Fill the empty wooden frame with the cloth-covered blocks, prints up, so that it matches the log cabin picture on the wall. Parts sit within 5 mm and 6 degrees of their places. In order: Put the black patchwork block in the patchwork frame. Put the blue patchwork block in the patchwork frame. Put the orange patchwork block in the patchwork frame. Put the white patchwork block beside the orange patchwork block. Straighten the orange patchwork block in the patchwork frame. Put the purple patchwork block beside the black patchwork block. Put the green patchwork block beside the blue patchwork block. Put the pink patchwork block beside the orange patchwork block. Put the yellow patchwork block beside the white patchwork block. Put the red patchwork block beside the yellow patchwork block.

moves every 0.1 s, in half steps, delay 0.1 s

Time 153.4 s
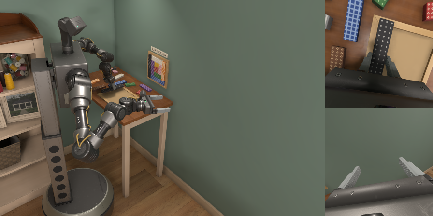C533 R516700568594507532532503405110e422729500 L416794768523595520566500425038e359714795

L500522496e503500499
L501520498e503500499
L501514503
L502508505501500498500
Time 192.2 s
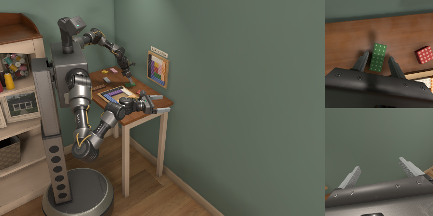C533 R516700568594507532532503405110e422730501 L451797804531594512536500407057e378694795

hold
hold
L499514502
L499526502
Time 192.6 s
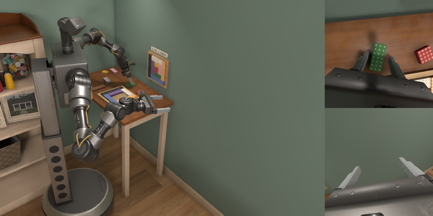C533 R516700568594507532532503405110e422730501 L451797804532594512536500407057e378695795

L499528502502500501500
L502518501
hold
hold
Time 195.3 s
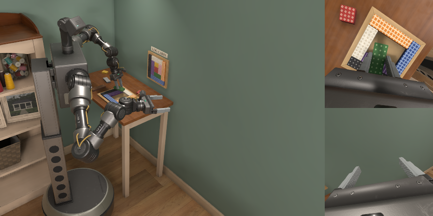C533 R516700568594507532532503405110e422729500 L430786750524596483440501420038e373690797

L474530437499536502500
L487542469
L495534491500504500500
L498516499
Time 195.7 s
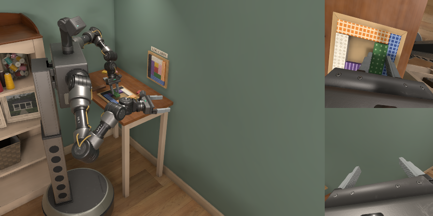C533 R516700568594507532532503405110e422729500 L425792739519596478425500434038e378694795

hold
hold
hold
L503508499e510496497
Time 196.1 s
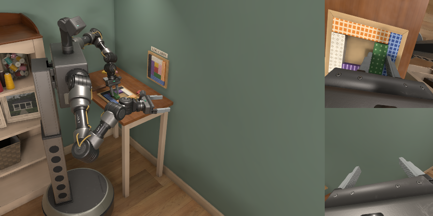C533 R516700568594507532532503405110e422729500 L425793739519596479424500434038e378695795

L504516500502500501500e517500496
L505516498e514506497
L504510495497500501500
L500512496488500502500
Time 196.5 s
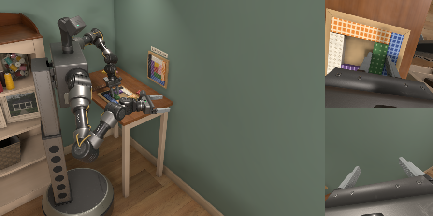C533 R516700568594507532532503405110e422730501 L426795739519596479424501435038e380695794

L496516498481500503500
L496518498483500506500
L499514497488500508510
hold
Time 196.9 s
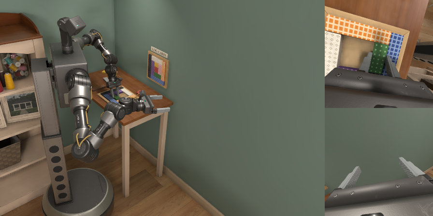C533 R516699569594507532532503405110e422730501 L425798739516594470425492435038e378697795

L501504498
L498500499
hold
hold
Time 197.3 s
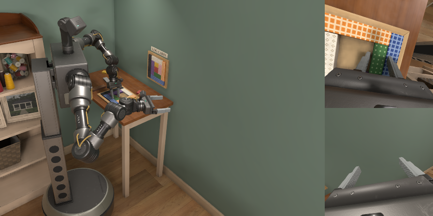C533 R516700568594507532532503405110e422729501 L425799738515594469425490435048e378698795

hold
hold
hold
hold
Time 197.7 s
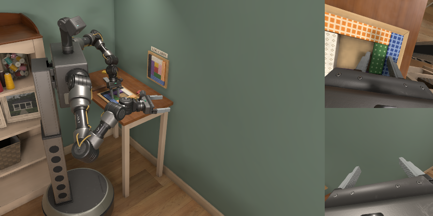C533 R516700568594507532532503405110e422729501 L425799738515594469425490435048e378698795

L498472504498500499500
L498448514498496499506
L494446552499484497500
L487464592500470496512
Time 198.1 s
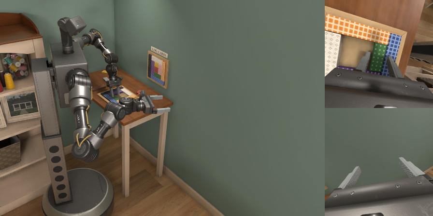C533 R516700568594507532532503405110e422730501 L425792740516593468426490433048e372694797

L481482622498460495500e388486515
L478494635499454493506e389490509
L479498638499454493500e398492502
L480498639501454492507
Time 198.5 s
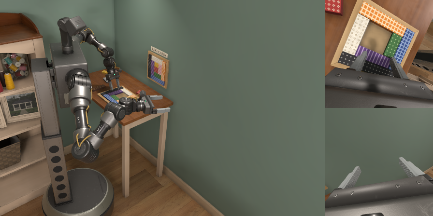C533 R516700568594507532532503405110e422729500 L422789763527592473446491416066e351691799

L482496640501454492500
L481498637501454492506
L478500640500454494500
L478500640502454494506
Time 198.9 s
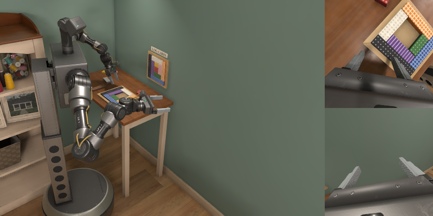C533 R516700568594507532532503405110e422729500 L418788790539591483474493404079e338692798

L480498641505454493500
L479498638505454493506
L478496640505454493500
L477498642505454493506
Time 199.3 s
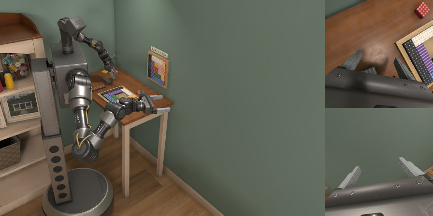C533 R516700568594507532532503405110e422729500 L414788818546589498504495400091e334693797

L476496644505452493500e519498506
L475498641506454496506
L476496644506454496500
L478502635506454496504
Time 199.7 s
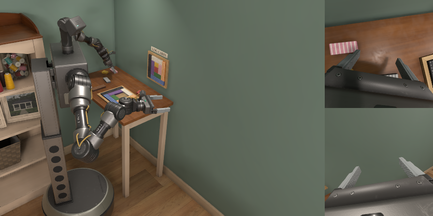C533 R516700568594507532532503405110e422729501 L409788846547587515535497406103e340693798

L481514622506458496500
L484528599508466497500
L490544561505480498500
L497550524
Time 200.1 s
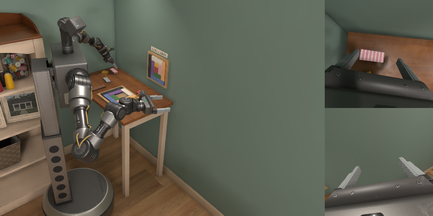C533 R516700568594507532532503405110e422729501 L406791868543585530558499418107e351700798

L501538503
hold
hold
hold
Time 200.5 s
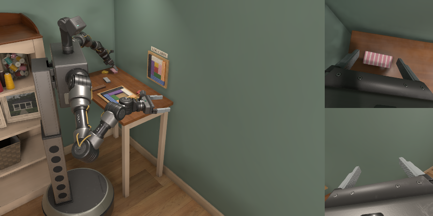C533 R516700568594507532532503405110e422729501 L405797870543585531559499419107e353704798

hold
L499512497
L500522496501498503500
L500524496
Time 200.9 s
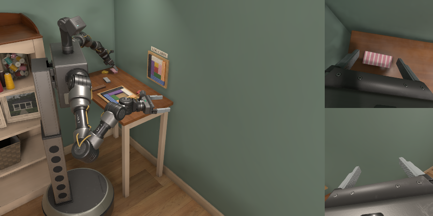C533 R516700568594507532532503405110e422730501 L405798869543585531559500419107e354705797

L501516498
hold
hold
hold
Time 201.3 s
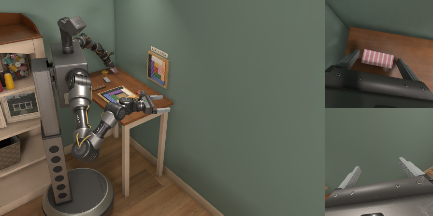C533 R516700568594507532532503405110e422729501 L405801869542585532559501420107e355706797

L500500500500500500468
hold
hold
hold
hold
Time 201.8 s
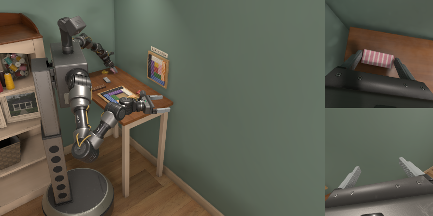C533 R516700568594507532532503405110e422729501 L405801869542585532559501420088e355706797

hold
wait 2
L500470500
L502442494500502500500
L508418471500510500500
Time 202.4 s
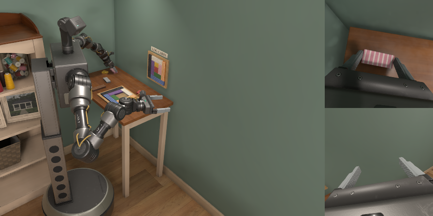C533 R516700568594507532532503405110e422729501 L406798869542585532559501420088e352702798

L519420437498522499500
L530444400498534499500
L539476378498542499500
L544496365496548498500
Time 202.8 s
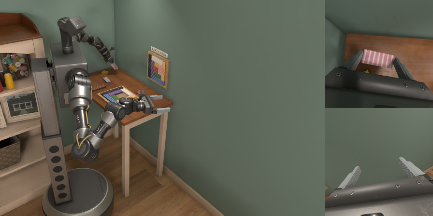C533 R516700568594507532532503405110e422730501 L409785855547585525546501411088e339693798

L545500363496548498500
L544500360496550498500
L542498359498548499500
L543498358496550500500e507492505
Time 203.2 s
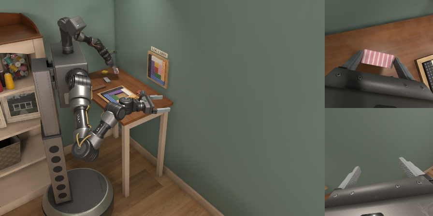C533 R516700568594507532532503405110e422729501 L418785829552585508516499401088e334692797

L541498361496548500500
L542500359496548500500
L539502361497548501500
L539500361497548501500
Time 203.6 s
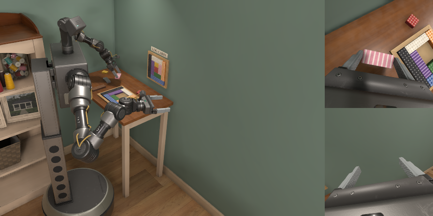C533 R516700568594507532532503405110e422729500 L425784802552585490484497401088e338692798

L538498362497548501500
L538498364497546501500e562496506
L538498364497546501500e574498504
L538498364497548501500e588496501
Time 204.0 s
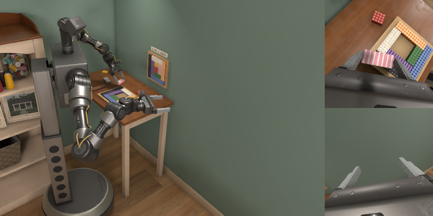C533 R516700568594507532532503405110e422729500 L433784775545585473454496411088e350691799

L534500367497546501500e596500498
L532508377497542501500
L527522396497536501500
L517536436498524499500
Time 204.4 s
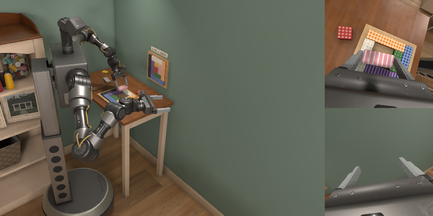C533 R516700568594507532532503405110e422729500 L439785750534585460430495429088e368692798

L507546473
L500536496
hold
hold
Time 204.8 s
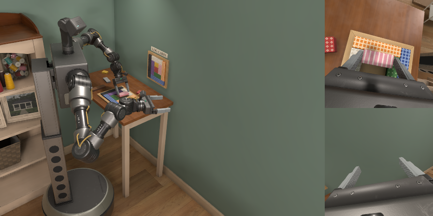C533 R516700568594507532532503405110e422729500 L441792745531585457425494434088e373696796

hold
hold
hold
L499508502
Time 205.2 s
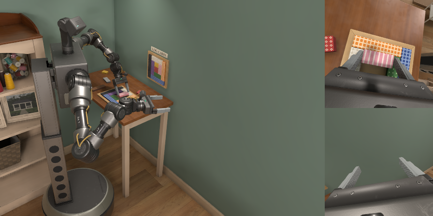C533 R516700568594507532532503405110e422729500 L441792744531585457425495434088e373696796

L501518503501500503500
L504518502
L506510502502500501500
L504510502504500495500
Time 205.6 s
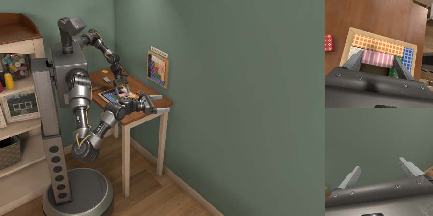C533 R516700568594507532532503405110e422729500 L441795745530585458425494434088e375698796

L503512499508500490500
L501514498
L502510496502500494510
L503506499
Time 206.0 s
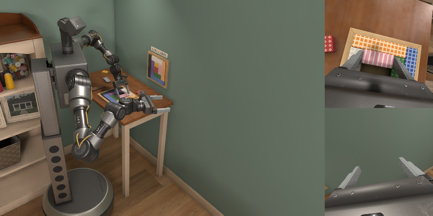C533 R516700568594507532532503405110e422729500 L442797745534585461425500434088e374700796

L501502498500500500500
L500500500
hold
hold
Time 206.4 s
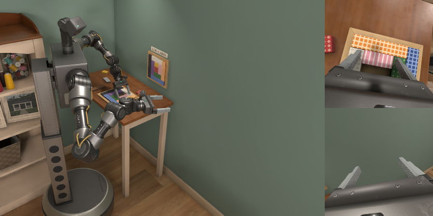C533 R516700568594507532532503405110e422729500 L442798744535585461425500434098e374700796

hold
L499472502500498500500
L495448511500494500497
L481444542502478501500e447462513
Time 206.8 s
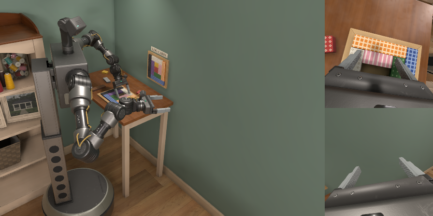C533 R516700568594507532532503405110e422729500 L442793745535585461426500433098e372697796

L464464578503462503500
L450482607503448503497
L444494622502440505494
L442498628502438505500
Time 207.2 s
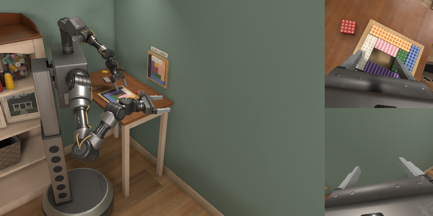C533 R516700568594507532532503405110e422729501 L433788763543587475450500413089e354693799

L441498629502436505497
L440498627502436505500
L440498627502438505496
L439500629502438505500
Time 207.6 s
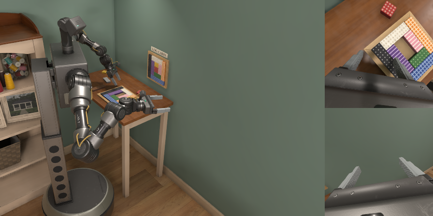C533 R516700568594507532532503405110e422729500 L422788788546588496490500400082e337693798

L438500626500438506497
L436500625500436506500
L436498625500436506497
L436498625500436506500
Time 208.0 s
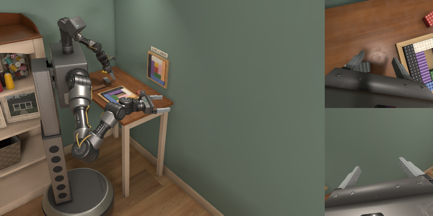C533 R516700568594507532532503405110e422729500 L410788813541590514533500405076e329692796

L437496623498438504497
L434498625498438504500
L434498625498438506496
L436500621496438505500e529498509
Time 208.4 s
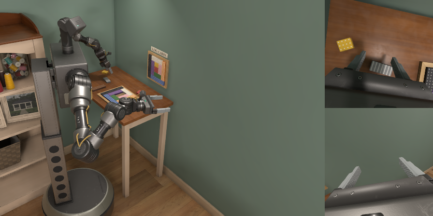C533 R516700568594507532532503405110e422729500 L398787837529592527568500427069e329692796

L437502619496438505500e540496512
L446512601498448504500e549500511
L459526580499458502500
L477542547499476502500
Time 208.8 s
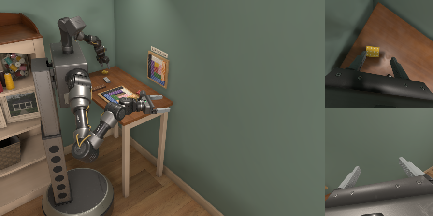C533 R516700568594507532532503405110e422729500 L387790857517593533590500456069e337692798

L490548520
L499536502
L501516498502500501500
L501502498
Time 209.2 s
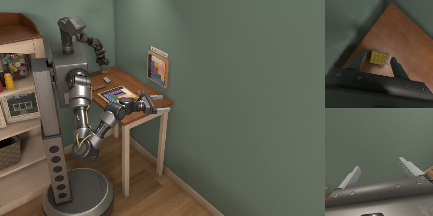C533 R516700568594507532532503405110e422729500 L386796860514593534592500460069e342695798

hold
hold
L502514501
L502526501498500499500
